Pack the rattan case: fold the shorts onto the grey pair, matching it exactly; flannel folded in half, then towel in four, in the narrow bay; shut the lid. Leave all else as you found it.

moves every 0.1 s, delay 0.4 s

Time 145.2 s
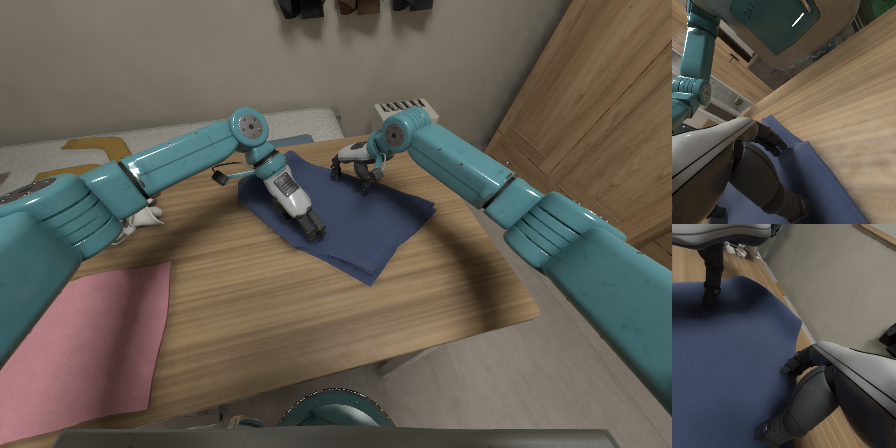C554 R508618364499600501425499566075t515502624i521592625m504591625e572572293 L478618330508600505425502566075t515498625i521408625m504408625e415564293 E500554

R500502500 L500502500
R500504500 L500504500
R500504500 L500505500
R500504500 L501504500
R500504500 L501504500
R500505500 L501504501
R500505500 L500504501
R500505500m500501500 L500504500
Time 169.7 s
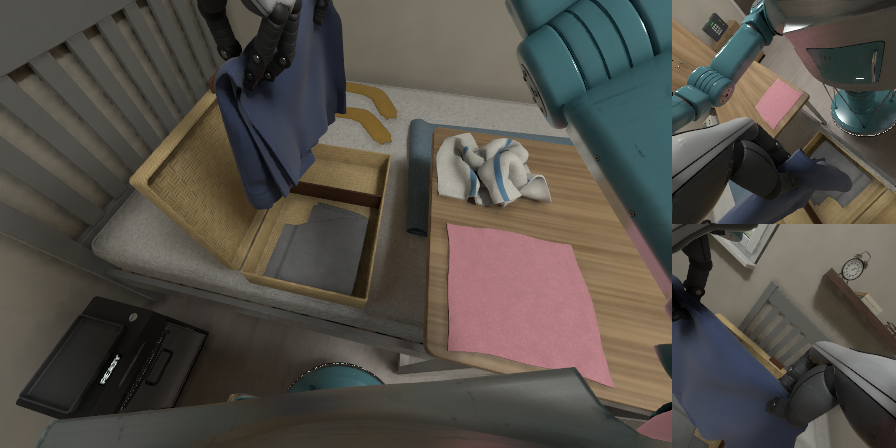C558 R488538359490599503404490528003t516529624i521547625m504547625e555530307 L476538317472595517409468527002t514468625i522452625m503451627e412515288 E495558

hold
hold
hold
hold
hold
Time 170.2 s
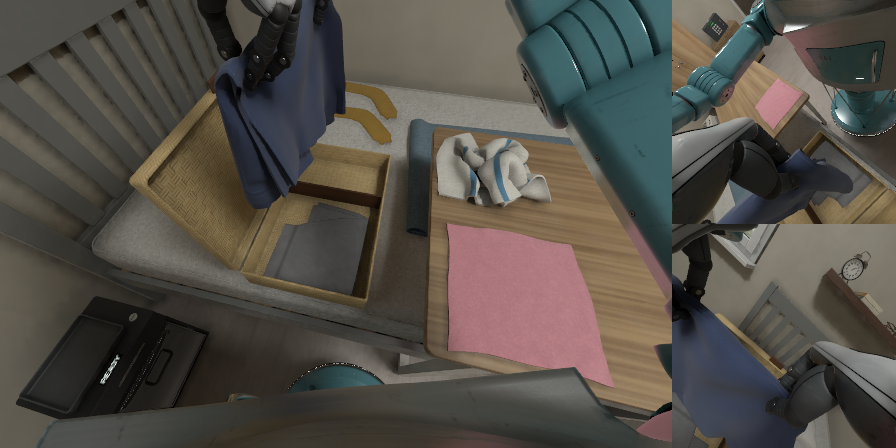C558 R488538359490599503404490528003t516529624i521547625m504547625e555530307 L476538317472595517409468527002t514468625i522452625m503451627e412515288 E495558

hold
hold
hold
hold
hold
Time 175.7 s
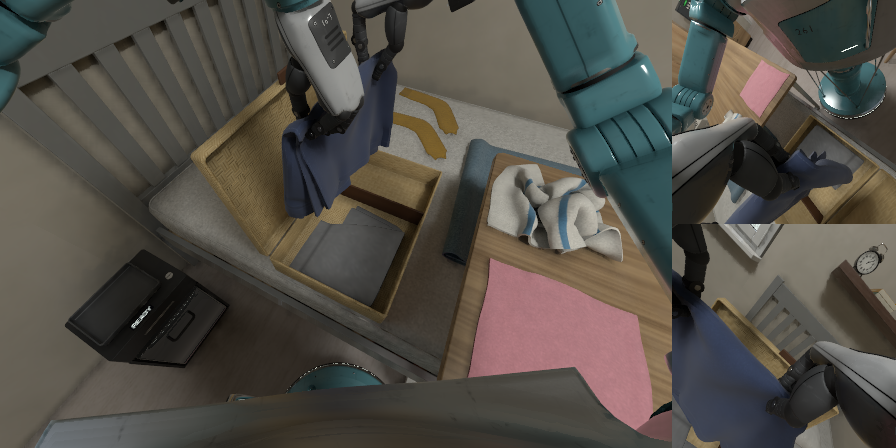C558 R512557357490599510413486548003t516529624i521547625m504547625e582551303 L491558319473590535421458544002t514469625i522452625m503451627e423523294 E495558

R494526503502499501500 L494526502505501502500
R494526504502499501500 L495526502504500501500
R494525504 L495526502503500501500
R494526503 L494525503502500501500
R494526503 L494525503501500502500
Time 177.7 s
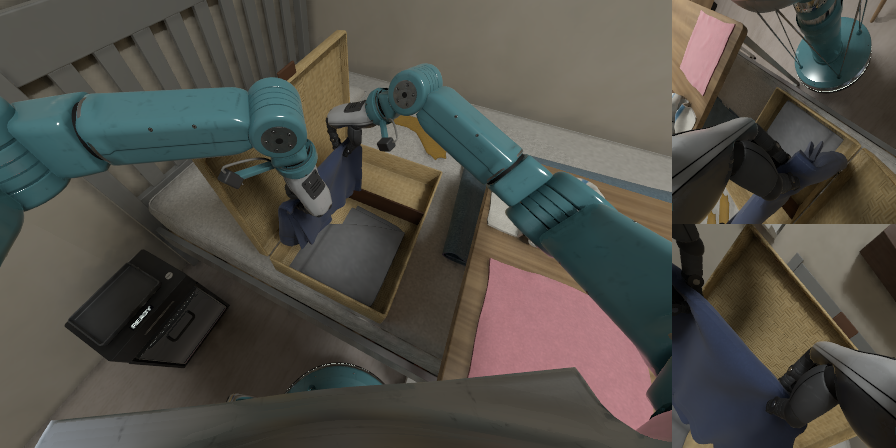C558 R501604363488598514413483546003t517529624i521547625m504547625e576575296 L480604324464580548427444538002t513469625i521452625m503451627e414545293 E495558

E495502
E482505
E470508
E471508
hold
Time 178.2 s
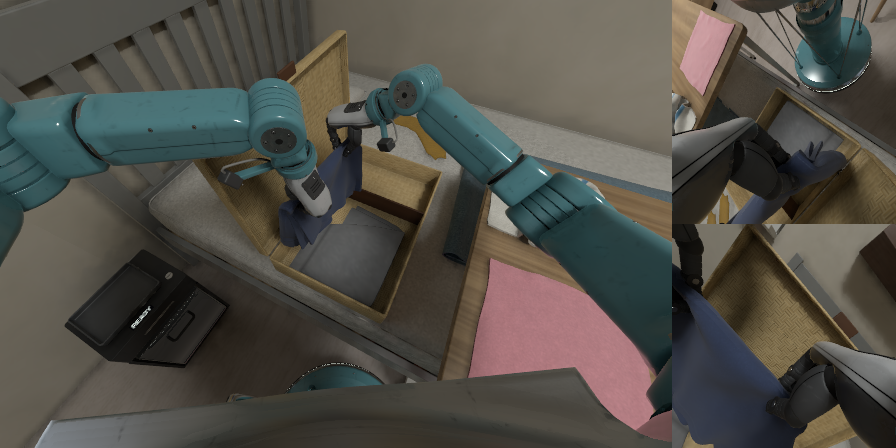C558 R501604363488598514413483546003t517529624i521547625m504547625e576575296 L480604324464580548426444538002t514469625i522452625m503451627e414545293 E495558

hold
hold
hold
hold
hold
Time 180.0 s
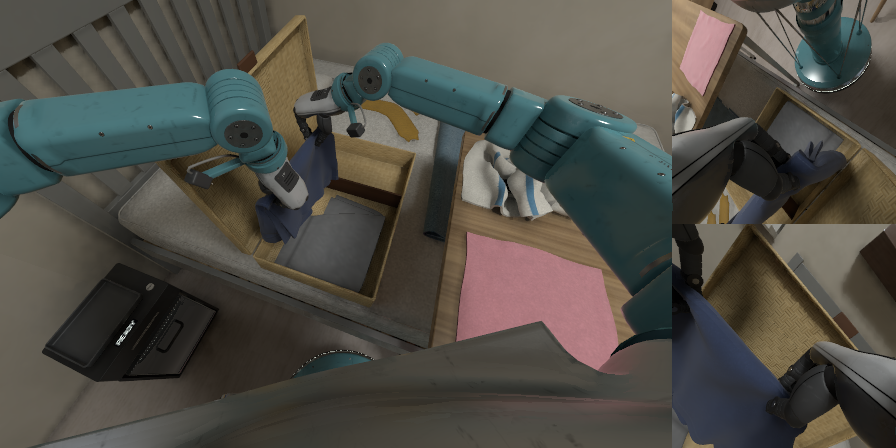C560 R484604363486598512408483535003t516529624i521547625m504547625e573558311 L469604321458580543422444529002t514469625i522452625m503451627e407544282 E488560

hold
hold
R498500501 L499500500
R495501501501499501500 L498501501500499500500
R492502502501498502500 L497502501500498500500
R491504503501497503500 L497503501500498499500
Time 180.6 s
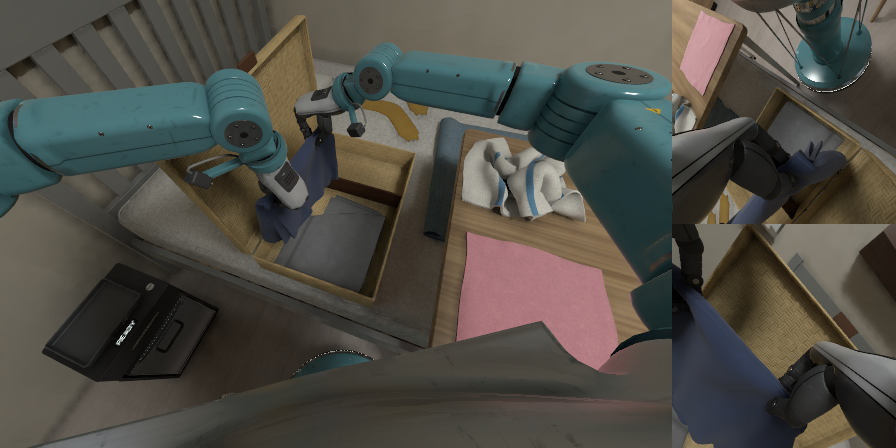C560 R484604363486598512408483535003t516529624i521547625m504547625e574551313 L469604321458580543422444529002t514469625i522452625m503451627e407544282 E488560

R489506504501497504500 L496505501500497499500
R487508503501496504500 L495507502500496500500
R488508503502496504500 L494508502500496500500
R489509503502496505500 L495509502500496500500
R491510503502496505500 L496510501500496499500
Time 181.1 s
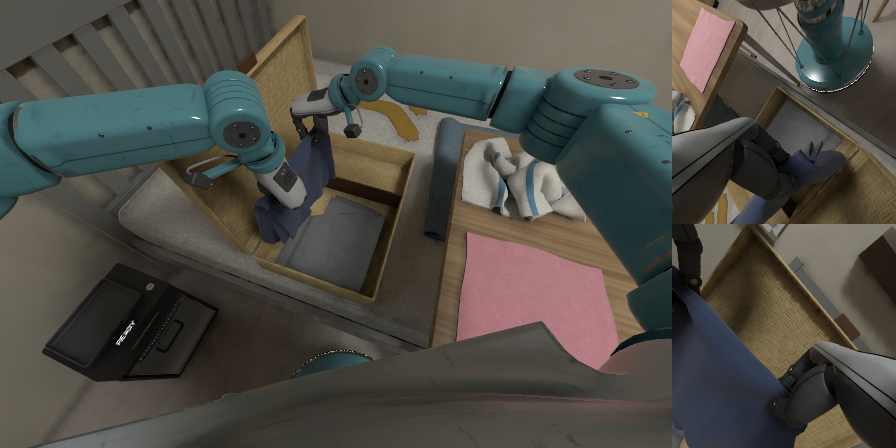C560 R481604364483598513407480532003t516529624i521547625m504547625e572553313 L468605322458580542421445527002t513469625i522452625m503451627e407545282 E488560

R493512502502495505500 L498511500500496499500
R496512501502496505500 L498511500501495500500
R498513500501496505500 L500512500501496500500
R500514500501498503500 L501513500
R501516500 L500515500
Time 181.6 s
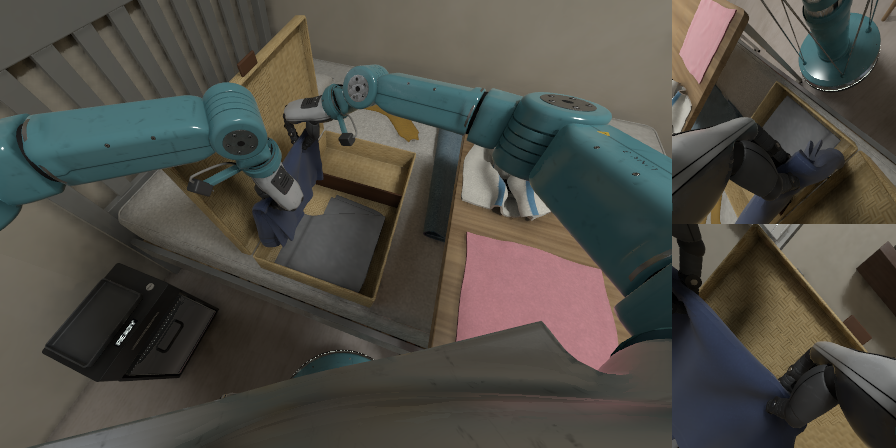C560 R475609366475596514407472525003t517529624i521547625m504547626e566560312 L465609323456581538419445522002t513469625i522452625m503451627e406548281 E488560

R502516500 L501516499
R503516499500501500500 L502516499500501500500
R505514498500502499500 L503514498500502500500
R508514497500503498500e507501499 L504513498500502500500
R510512496500503498500e510501499 L506513497500503500500
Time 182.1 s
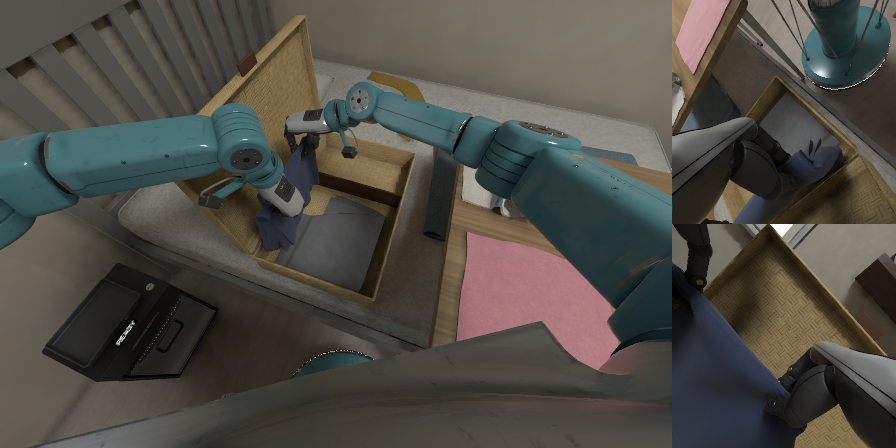C560 R474616366468594514408466520003t517530624i521547625m504547626e563568309 L465616323454581536418446518002t513469625i522452625m503451627e406552280 E488560

R511511496e510501499 L507511497501503500500
R512511496499502499500e511501498 L508510496501503500500
R512510496499503499500 L508510496500502500500
R512510495499503498500 L508510496500502499500
R512510495500502498500 L509510496500502499500
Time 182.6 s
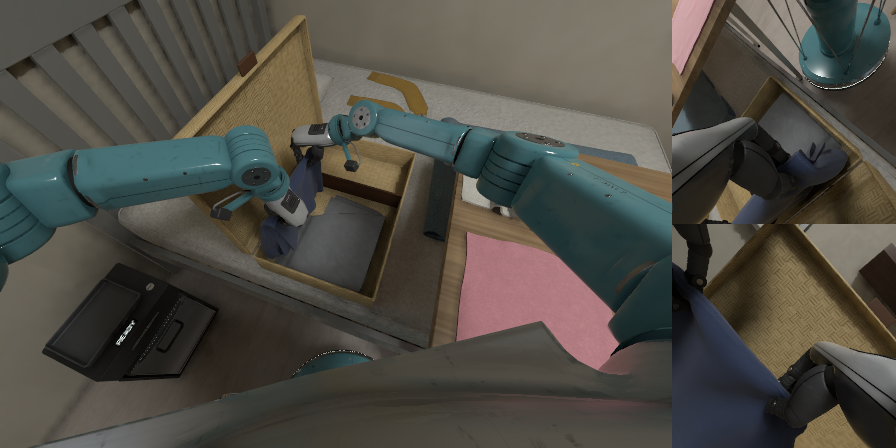C560 R477624365470594515408468523003t517530624i521547625m504547626e565570308 L467624322455581537419446521002t513469625i522452625m503451627e408556280 E488560

R512509495500502498500 L509509496500502499500
R512509496500502499500 L509509496500502499500
R512508496499502499500 L508507496500502499500
R510507496 L508506496500502500500
R508504497500501499500 L506505497500502500500
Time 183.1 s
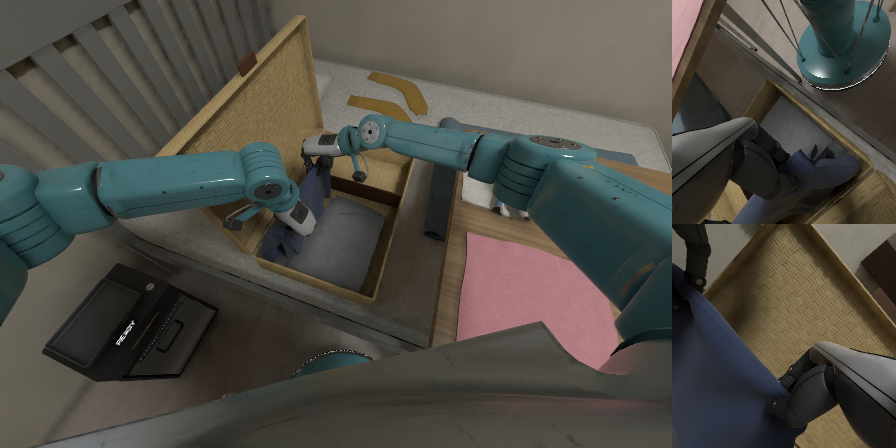C560 R483629363474595515408470527003t517529624i521547625m504547626e571571307 L471629320458581539419446524002t513469625i522452625m503451627e411559281 E488560

R505503498500501499500 L504503498
R503501499 L502501499
hold
hold
hold
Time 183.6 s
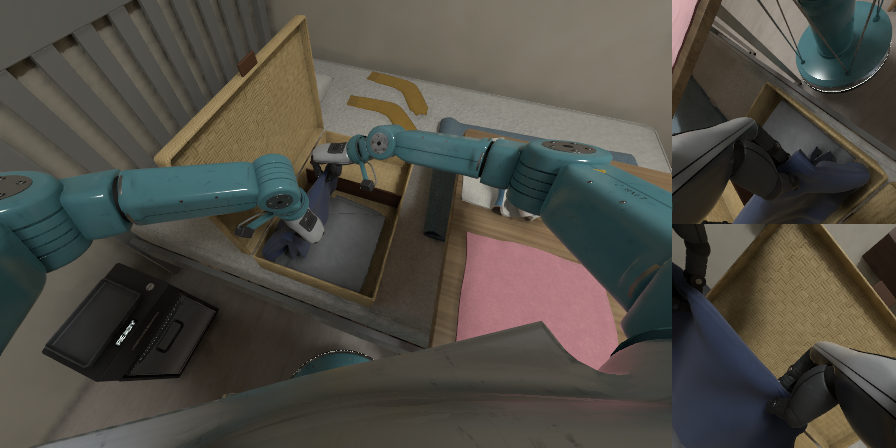C560 R489633361476596515409472530003t517529624i521547625m504547626e576571305 L475633318460582541420447527002t513469625i522452625m503451627e414562281 E488560

hold
hold
hold
hold
hold
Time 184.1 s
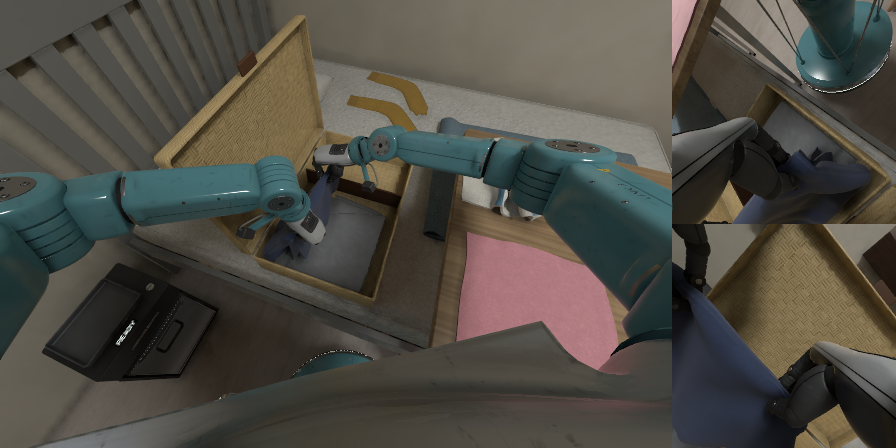C560 R490634360476596515409473531003t517529624i521547625m504547626e577571305 L476634318460582541420447527002t513469625i522452625m503451627e414562281 E488560

R502500499 L502500499
R505501498500500499500 L505501498
R510502497500501498500 L508502497500501499500e505499503
R512502496499501498500 L511503496
R514504495499501498500 L513504495
R516505494499501498500 L515506494500501499500
R517507493499501497500 L515507494
R516508493499501497500 L515508494500502499500
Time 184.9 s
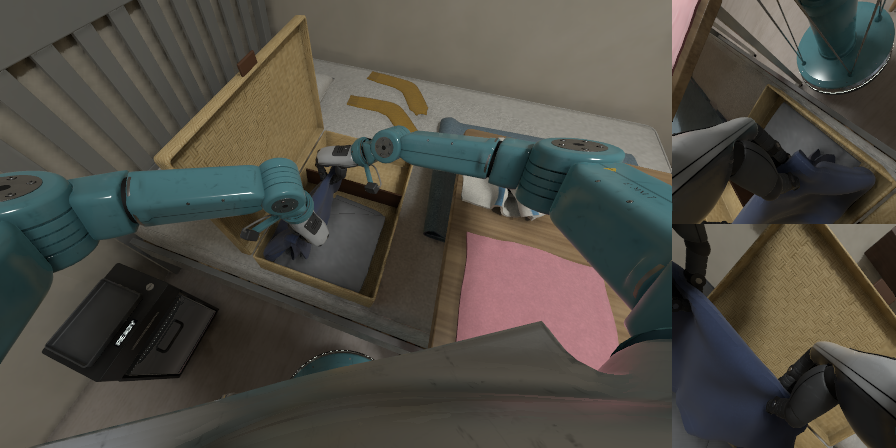C560 R492634359478596515409474531003t516529624i521547625m504547626e578570305 L478634317461582541420448528002t513469625i522452625m503451627e415562282 E488560

R515509494499501497500 L515509494
R515509494499501497500 L514510494500501499500
R515511495499501497500e506497498 L514510495500500498500
R513512495498500497500 L513511495
R512513495498500496500 L513513495500500498500
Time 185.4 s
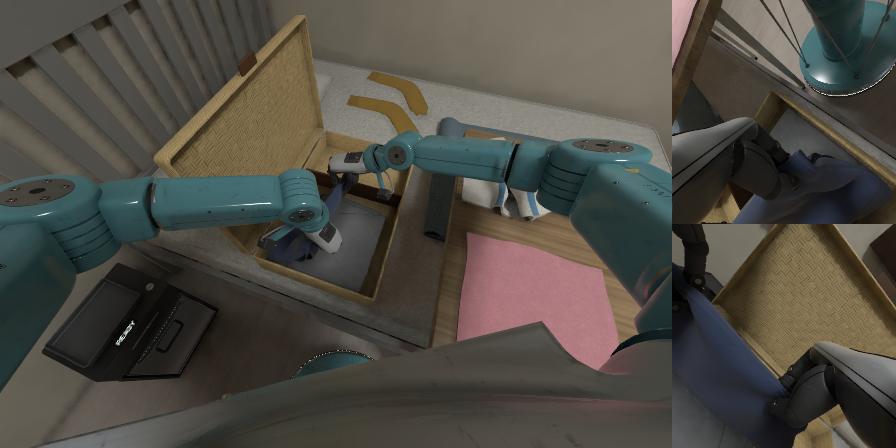C560 R501638356483597514408479534003t516529624i521547625m504547626e585569303 L486638314463583541419449530002t513469625i522452625m503451627e421565282 E488560

R513514495 L512514495500501498500
R513514496499501497500 L511514495
R512514496499501497500 L511513495499501499500
R511514496499500496500 L512514495499500498500
R511514496499500497500 L512514496
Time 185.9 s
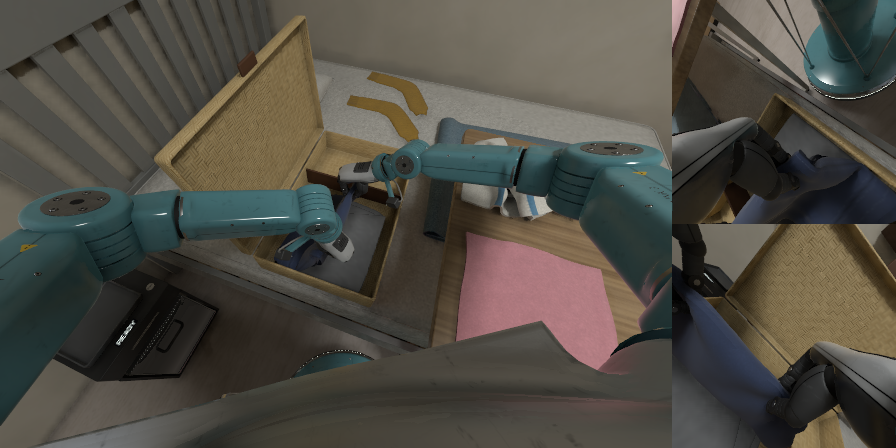C560 R508644353488599512407485535003t516529624i521547625m504547625e587569302 L493644312465584541418451530002t513469625i522452625m503451627e426569282 E488560

R511514496499500497500 L511514496500500498500
R511514496499500497500 L511514496500500498500
R511515496499500497500 L511515495499500498500
R511515496499500497500 L511515495499500498500
R510513496499500498500 L510513496500500498500
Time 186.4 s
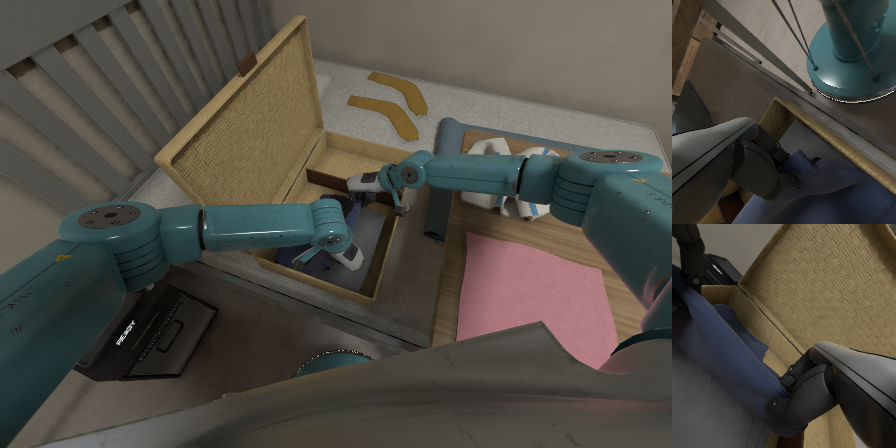C560 R514652351494599510407490536003t516529624i521547625m504547625e589571300 L499652310467585540417453531002t513469625i522452625m503451627e432574280 E488560

R508512497499500498500 L508511497500500498500
R506509498 L506509498e504511494
R503506499500500499500 L504507499500500499500e503511493
R502503499 L502503499500500499500e501507495
hold
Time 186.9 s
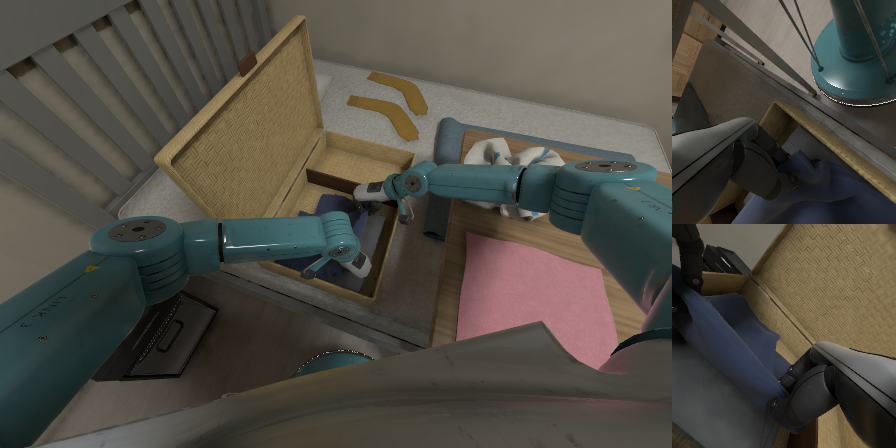C560 R520659349498600508407495536003t516529624i521547625m504547625e589574299 L504659307470587539416457532002t513469625i522452625m503451627e437579278 E488560

hold
hold
hold
R501501500 L500501500500500499500
R501502500499500499500 L501502500499500498500e499506496
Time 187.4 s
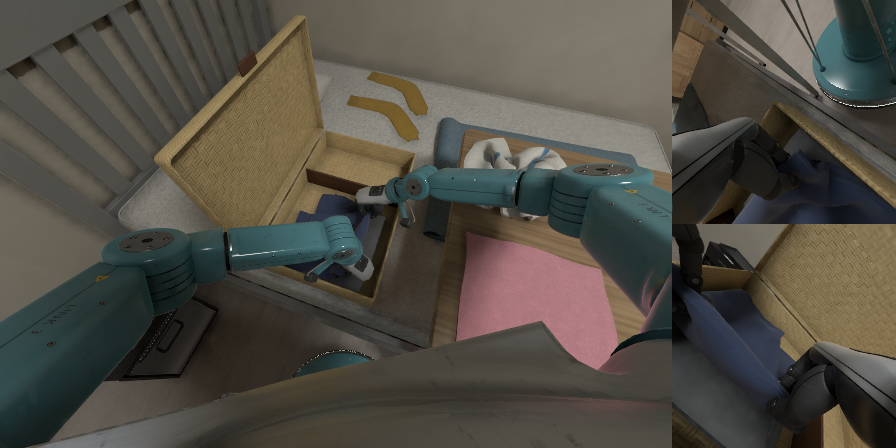C560 R521661348499600508407496536003t516529624i521547625m504547625e589575298 L506661307471588539415458532002t513469625i522452625m503451627e438583276 E488560

R502503500 L502503500499500497500e498509493
R502503500 L502503499499500496500e498509493
R503504499500499498500 L502504499499500496500e497506495
R503504499499499498500 L502504499498499495500
R503505499499500498500 L503504499498499495500
R503505499499500498500 L502504499498500495500
R503505499 L502505499499500495500
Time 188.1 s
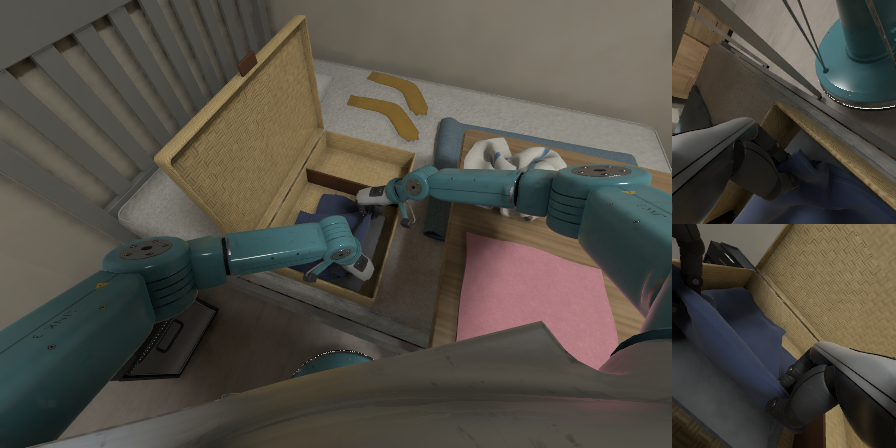C560 R522662348500600507407497536003t516529624i521547625m504547625e589575298 L507663306475589538414462533002t513469625i522452625m503451627e438585273 E488560

R503505500500499498500 L502505500499499495500
R503504499 L503504499498499495500
R503504499499500498500 L503504499498500495500
R503504499 L502504499499500496500
R501503500 L502503499499500497500
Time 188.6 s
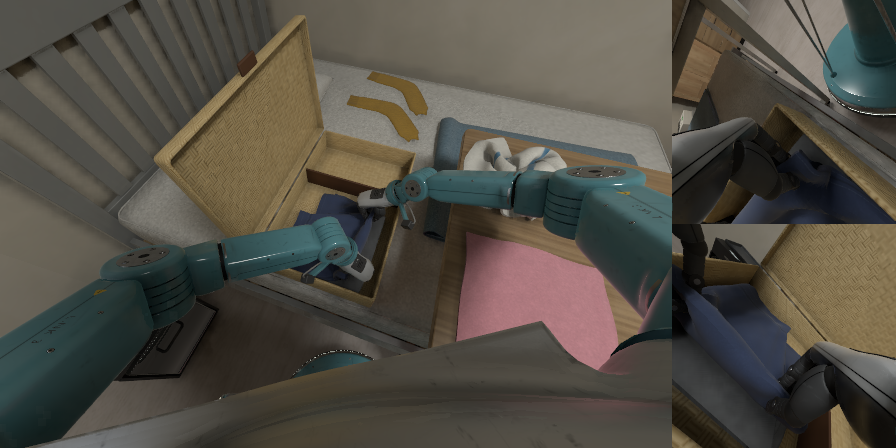C560 R524665347503600506406501535003t516529624i521547625m504547625e588576298 L508665306482592534411470533002t513468625i522452625m503451627e436587272 E488560

R501502500500499499500 L501502500499500497500
L501501500
hold
hold
Rt503538484 Lt506460482
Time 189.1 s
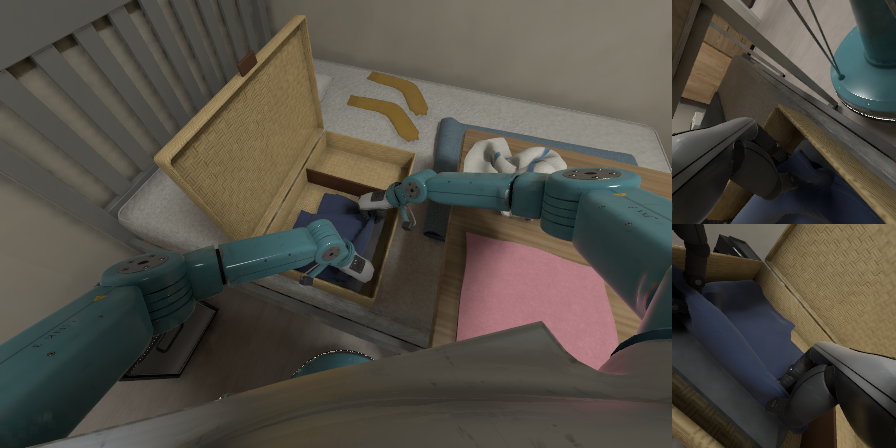C560 R525667347505600505406503535003t516529624i521547625m504547625e587576298 L510667305489594532408478533002t513468625i522452625m503451627e436589270 E488560

Rt502534487i497481490m501491495 Lt505465485i497520489m502511492
Rt500517495i499499498m500505499 Lt503484495i499500499m501496498
Rt499498500i500518501m500516501 Lt502504500i500484501m501484499
Rt499492500i500523500m501518500 Lt502511500i500480500m501482500
Rt499489500i500522499m502517499 Lt502514500i500478499m502483498
R500500500i500513499m501513499 Lt501510500i500487499m501489499
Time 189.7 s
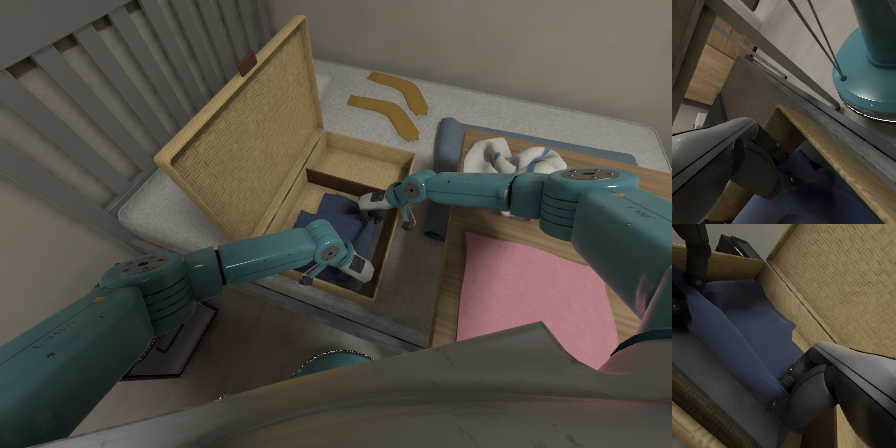C560 R525667347506600505406504534003t516529625i521547625m503547625e587577298 L510667305490594531408479533002t513468625i521451625m502450626e436589270 E488560

Rt500498500i500504500m500507500 Lt500503500i500496500m501496500
Ri500499501m500502501 Li500502500
hold
Lt500499500m500501500
hold
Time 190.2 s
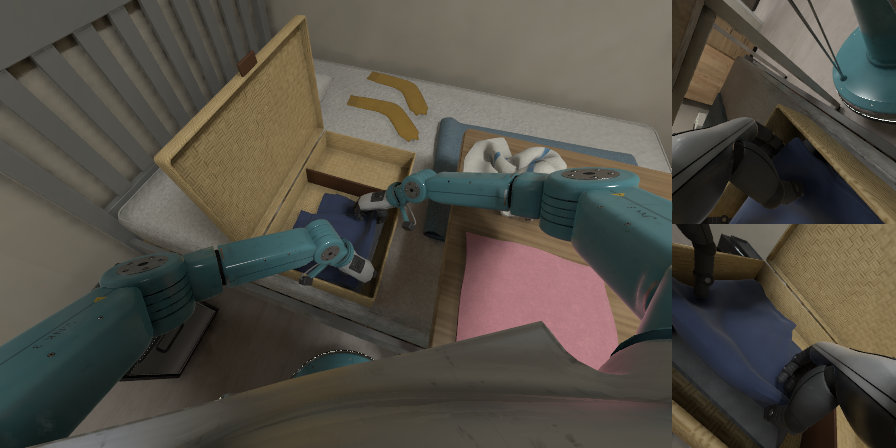C560 R525667347506600505406504534036t515521624i521573624m504571625e587577298 L510667305490594531408480533036t515479624i521426625m504427625e435589270 E488560

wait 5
R501499500 L501499500
R502496499 L502496499499500499500
R504492499 L503492498498500497500
R505489498499500499500 L504489498498499496500
R504485498e509487504 L504485498498499496500
R503482499e509485504 L503482499499500497500
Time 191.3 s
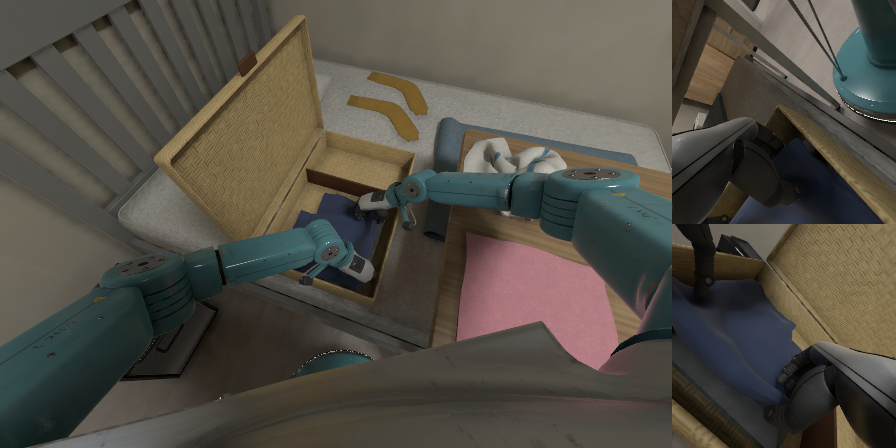C560 R525667347506600505406504534035t515522624i521571625m504571626e587576298 L510667305490595531408480533034t515478624i521428625m504428626e436589270 E488560

R502480500 L502480500499500497500
R501480499 L502479500
R501480499 L501480499499500498500
R500479500 L501480499
R500479501500499501500 L499480500
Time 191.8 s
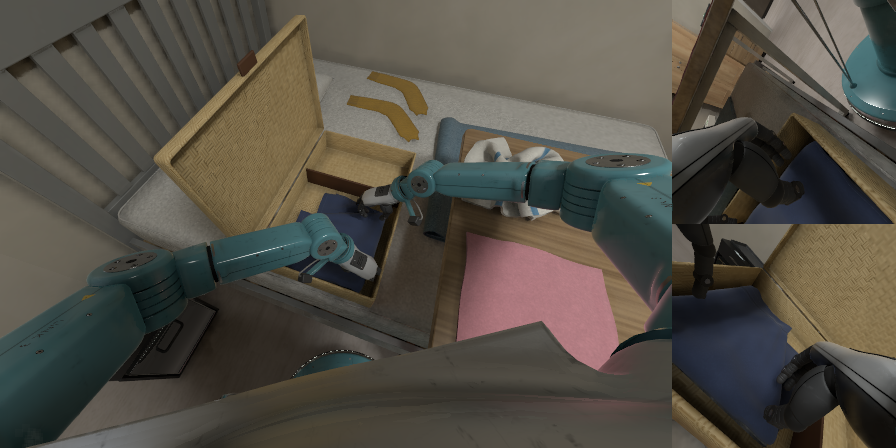C560 R527660346507600505406505534034t515522624i521571625m504571626e592571299 L512660304496596529407486533034t515478624i521429625m504428626e433588270 E488560

R499479501 L498480501
R498480501500500502500 L498480501
R497480501 L498480501
R497482501501500502500 L497481501
R497483501501500502500 L496483502
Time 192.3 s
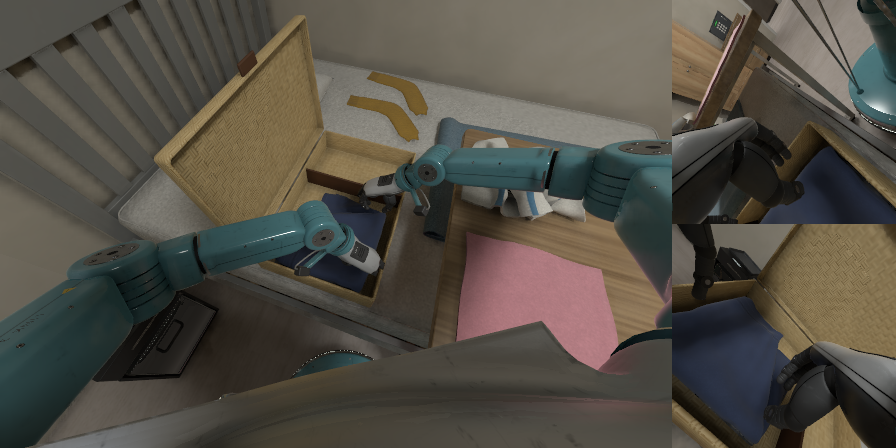C560 R527649346506600505406504533034t515522624i521571625m504571626e596566299 L512649304498596528406489533034t515478624i521429625m504428626e429585272 E488560

R496486501 L497487502
R498490501500500501500 L498491501
R499495501 L498494501
hold
hold
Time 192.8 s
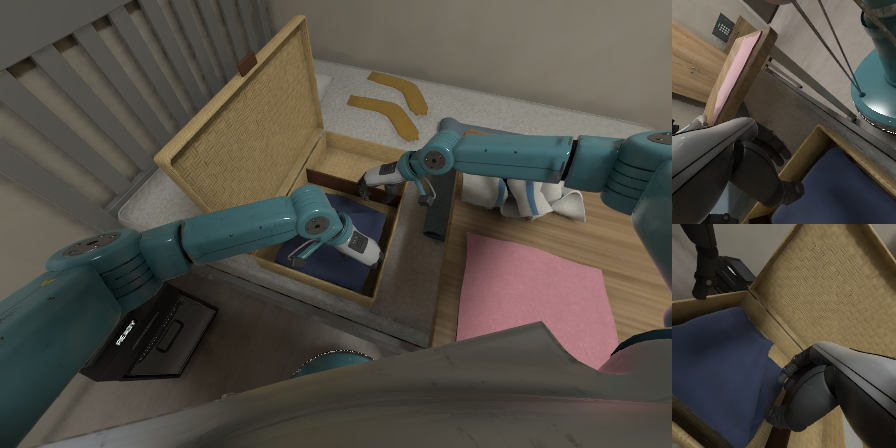C560 R526639347503600506406501533034t515522624i521571625m504571626e600562299 L511639305498596528406489533034t515478624i521429625m504428626e425582275 E488560

hold
R499495498500502500500t500497500i500503500m500504500 L499496500499497499500t500504500i500496500m500497500
R499489497500504500500t500491500i500509500m500509500 L497491501499494499500t500509500i500491500m500491500
R498483495499506501500t500489500i500511500m500512500e507489499 L495485502498491498500t500511500i500489500m500489500
R498478494499507501500t500491500 L494480503498489498500
R498473493499509501500 L492476503497487498500t500505500
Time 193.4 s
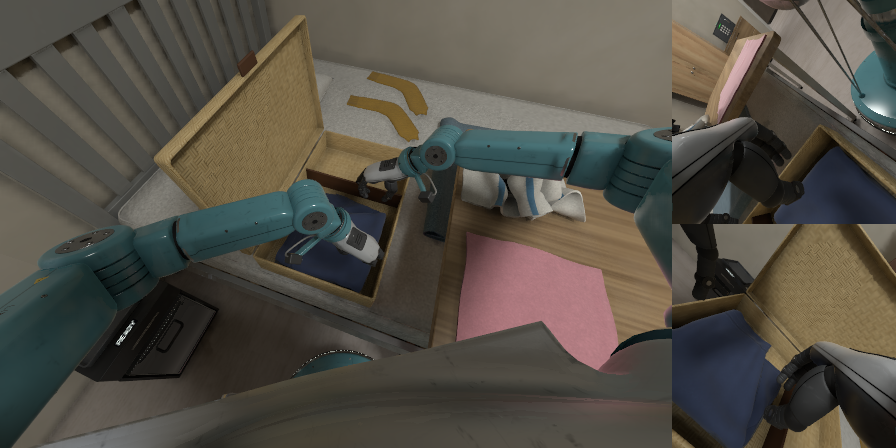C560 R525637347502600506406500533034t515522624i521571625m504571626e600561299 L510637305498596528406489533034t515478624i521429625m504428626e424580275 E488560

R497470492498511501500m500501500 L491473503496485497500e486491500
R497470491498512501500i500501500 L490473503496484497500
R496472491498511501500 L489474503497483497500
R497475492498511501500 L489477503497484497500
R496477493498511501500 L489479503496484497500
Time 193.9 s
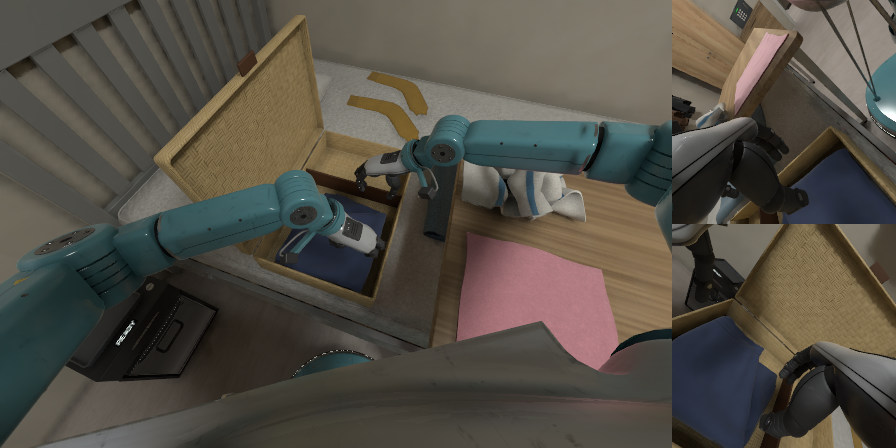C560 R524628344502600505410499544057t515511624i521582625m504583626e604556297 L508629306497597524402493517056t515489624i521417625m504417626e420579275 E488560

R496480493499511501500 L489482504496484497500
R496483494499510501500 L489485503497484498500
R497487494499509500500 L489487503497484498500
R497489494499507500500 L489487503498484498500
R496490493499505501500 L488488502499483498500
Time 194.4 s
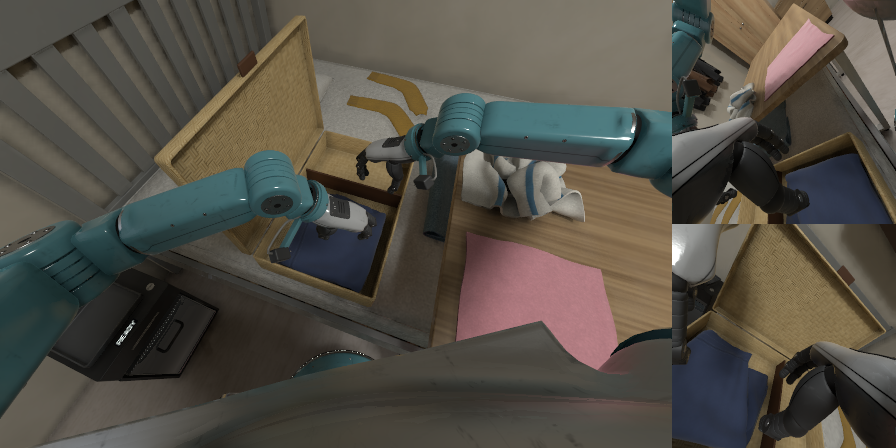C560 R522614340500600501421500561058t515510624i521583625m504583626e607552296 L502616307497599517401499488057t515490624i521417625m504417626e413576274 E488560

R496490494499505501500 L487489502499483498500
R496490494499506501500 L487489502499483498500
R496490494500506501500 L487489502498484498500
R496490494500505500500 L487490501498484497500
R496491494499505500500 L487490501499483498500
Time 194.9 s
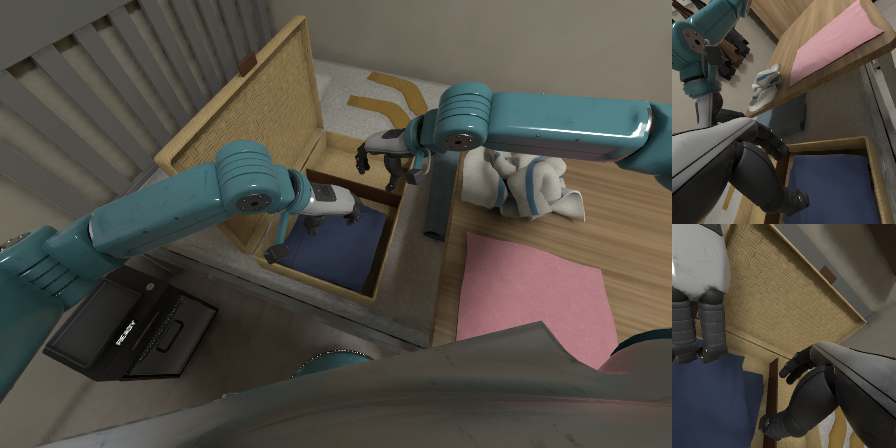C560 R521607337499600500431500572058t515510624i521583625m504583626e607551296 L496609309497599512409502460057t515490624i521417625m504417626e409576271 E488560

R496491495499506501500 L486491502499483498500
R496492495499506501500 L487490502499484498500
R496492494500505501500 L487491501498484498500
R496493494500505501500 L486491501498483498500
R497493495499506501500e497495504 L485492500499483498500
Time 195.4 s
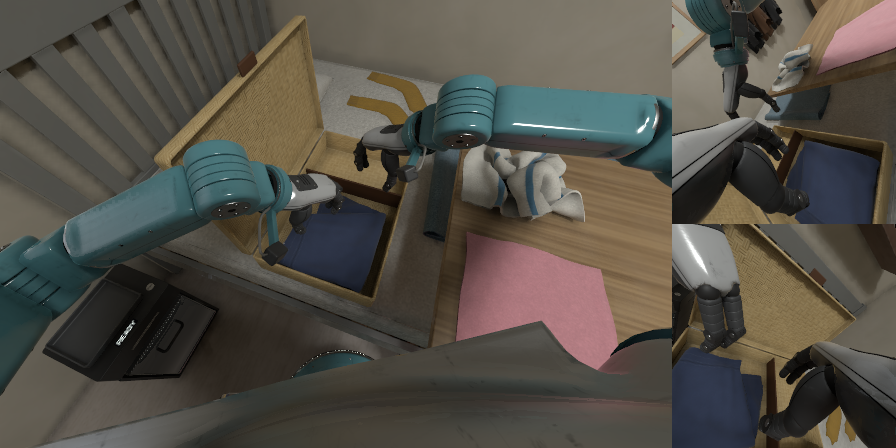C560 R519602334498600499439500579058t515510624i521583625m504583626e606551297 L489603309498600508425504434057t515490624i521417625m504417626e405577269 E488560

R497493495499506501500 L485492500499483498500e496498499
R497494495500505500500 L485493500498483498500
R497494495500505500500 L486493501499484498500
R497494495499506501500 L485494500499484498500
R497495495499506501500 L485494500499483498500
